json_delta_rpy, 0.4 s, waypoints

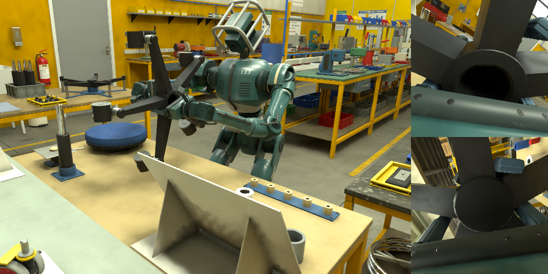R 550 -38 327, 18 98 0, -1 0 -100, 110. L 556 -78 300, -7 -100 2, -94 8 33, 90. Base. Camera 1502 742 556, -80 -52 -30, -55 84 1

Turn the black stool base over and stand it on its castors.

{"right": {"position": {"x": -10.7, "y": -50.5, "z": -2.6}, "rotation": {"roll": -0.4, "pitch": -0.1, "yaw": -0.2}}, "left": {"position": {"x": -1.6, "y": 0.0, "z": 7.3}, "rotation": {"roll": -0.4, "pitch": -0.6, "yaw": 0.0}, "grip": 0.73}, "base": {"forward": -0.1, "left": 0.0, "turn_left": 0.0}}
